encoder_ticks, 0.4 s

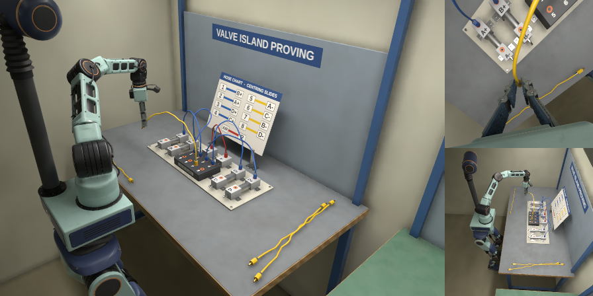R joints -74 58 -53 64 42 76 56, 448 473 179, 3 -1 -100, -47 -88 -1, 15. Torso joints 421. Base. Camera -257 -981 899, 56 67 -48, 77 -63 2
1205,2703,1451,2772,2528,2912,2683,15,421,0,0,2048

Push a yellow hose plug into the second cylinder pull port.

1121,2666,1408,2931,2447,2741,2552,0,421,0,0,2048
